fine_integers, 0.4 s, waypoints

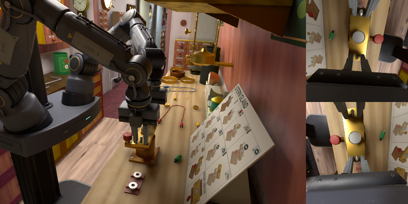R 533 -136 105, 1 14 -99, 99 15 3, 21. L 514 -16 106, 5 -12 -99, -99 -15 -3, 21. Base. Camera 750 -629 453, -32 87 -38, 93 36 4
53294,-13561,10546,-19871,-23185,-1649,2134,51393,-1573,10635,23342,-20001,1790,2135,0,0,0

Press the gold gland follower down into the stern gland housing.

52849,-13520,8346,-19710,-22911,-1220,2142,51134,-1459,8235,23133,-19879,1455,2118,60,-42,-1
